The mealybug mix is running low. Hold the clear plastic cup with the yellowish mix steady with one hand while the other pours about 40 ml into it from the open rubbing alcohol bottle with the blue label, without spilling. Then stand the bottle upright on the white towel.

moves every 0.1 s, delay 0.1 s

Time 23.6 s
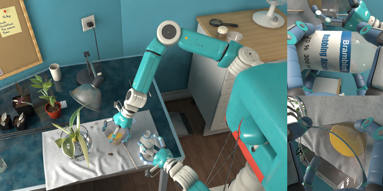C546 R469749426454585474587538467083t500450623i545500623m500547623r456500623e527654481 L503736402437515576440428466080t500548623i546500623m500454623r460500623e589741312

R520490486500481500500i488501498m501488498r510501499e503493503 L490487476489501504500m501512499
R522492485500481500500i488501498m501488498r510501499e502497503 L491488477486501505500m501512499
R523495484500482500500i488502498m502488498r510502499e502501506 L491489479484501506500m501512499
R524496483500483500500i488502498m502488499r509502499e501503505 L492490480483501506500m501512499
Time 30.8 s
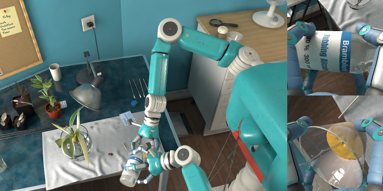C546 R501745401479584451588538528083t500449623i544500623m500546623r455500623e527654481 L492728375416553516482446582079t500547623i545500623m500455623r460500623e560699297

Rt500510500i484500498m500484499r515500499
hold
L501498500499500500500
hold
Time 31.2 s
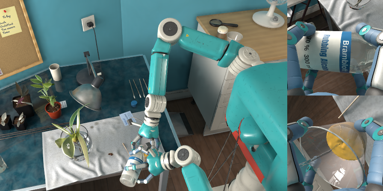C546 R501745401479584451588538528082t500451623i544500623m500546623r456500623e527654481 L492728375416553516482446582079t500547623i545500623m500455623r460500623e560699297

hold
hold
hold
hold
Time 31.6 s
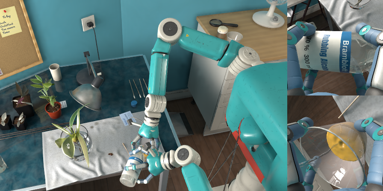C546 R501745401479584451588538528081t500451623i544500623m500546624r456500623e527654481 L492728375417553516482447583079t500547623i545500623m500455623r460500623e560698297

hold
hold
hold
hold
